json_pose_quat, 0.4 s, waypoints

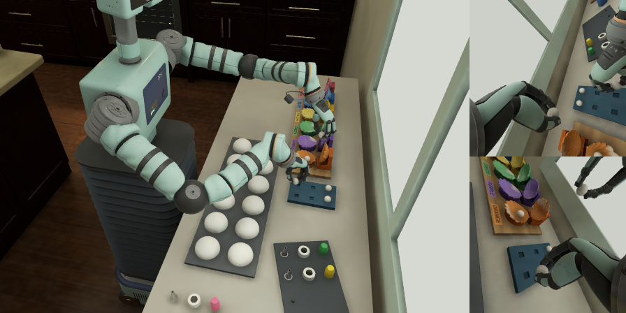R 572 -63 950, 2 -3 -100, 85 52 0, 15, tips 13 23 105, 18 50 105, 4 51 106. L 634 46 1070, 4 4 -100, -83 55 -1, 15, tips 13 -24 105, 18 -53 105, 4 -52 105. Base. Camera 567 -949 1811, -17 73 -66, 98 22 -1
{"right": {"position": [0.572, -0.063, 0.950], "rotation": [0.015, 0.490, 0.871, -0.010], "gripper": 0.015, "thumb": [0.013, 0.023, 0.105], "index": [0.018, 0.050, 0.105], "middle": [0.004, 0.051, 0.106]}, "left": {"position": [0.634, 0.046, 1.070], "rotation": [0.027, -0.472, 0.881, 0.009], "gripper": 0.015, "thumb": [0.013, -0.024, 0.105], "index": [0.018, -0.053, 0.105], "middle": [0.004, -0.052, 0.105]}, "base": [0.000, 0.000, 0.000]}

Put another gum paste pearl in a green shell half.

{"right": {"position": [0.572, -0.067, 0.950], "rotation": [0.015, 0.490, 0.871, -0.008], "gripper": 0.000, "thumb": [0.013, 0.027, 0.104], "index": [0.018, 0.048, 0.104], "middle": [0.004, 0.048, 0.105]}, "left": {"position": [0.634, 0.043, 1.070], "rotation": [0.027, -0.472, 0.881, 0.010], "gripper": 0.001, "thumb": [0.012, -0.028, 0.104], "index": [0.017, -0.049, 0.104], "middle": [0.004, -0.050, 0.105]}, "base": [0.000, 0.013, 0.000]}
